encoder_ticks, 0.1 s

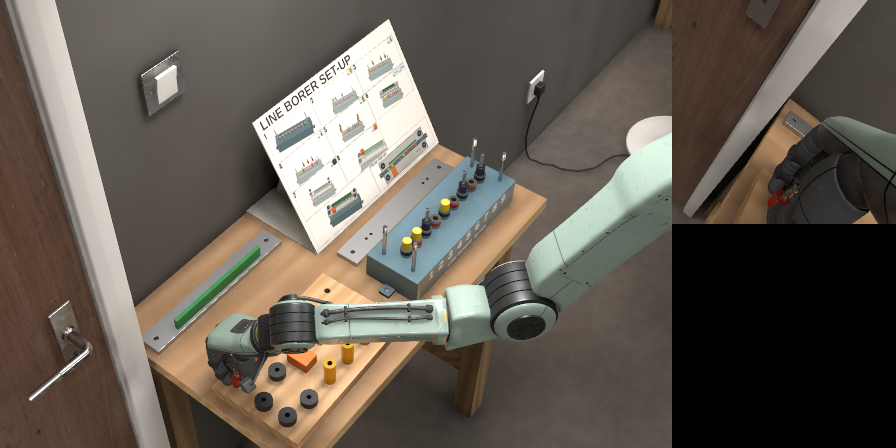R joints -34 28 65 -27 -67 49, 673 314 44, 0 0 -100, 99 -17 0, 8, tips 19 41 148, 31 69 150, 8 68 149, -14 49 77. Torso joints 721. Base. Camera 71 1035 1426, 33 -59 -73, -87 -49 0
1661,2364,2789,1742,1287,2603,8,19,41,148,31,69,150,8,68,149,-14,49,77,721,0,0,2048

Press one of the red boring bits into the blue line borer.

1661,2364,2799,1744,1279,2598,0,20,51,146,30,63,148,8,64,148,-14,49,74,721,0,0,2048
